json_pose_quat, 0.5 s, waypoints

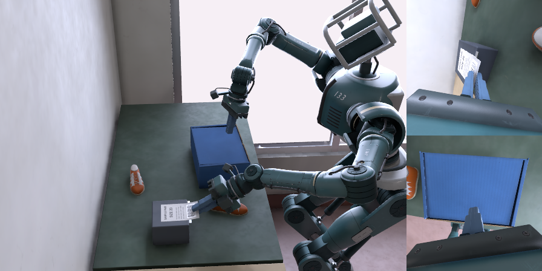R 478 -9 140, 19 8 -98, 38 -92 0, 0. L 607 346 84, 84 3 -54, -54 -1 -84, 6. Base. Camera 640 1472 1073, -4 -84 -54, -100 5 0
{"right": {"position": [0.478, -0.009, 0.140], "rotation": [0.021, -0.976, -0.193, -0.101], "gripper": 0.000}, "left": {"position": [0.607, 0.346, 0.084], "rotation": [0.349, -0.629, 0.610, -0.332], "gripper": 0.006}, "base": [0.000, 0.000, 0.000]}

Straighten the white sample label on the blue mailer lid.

{"right": {"position": [0.485, -0.013, 0.142], "rotation": [0.020, -0.977, -0.189, -0.094]}, "left": {"position": [0.604, 0.346, 0.082], "rotation": [0.348, -0.629, 0.611, -0.331], "gripper": 0.000}}
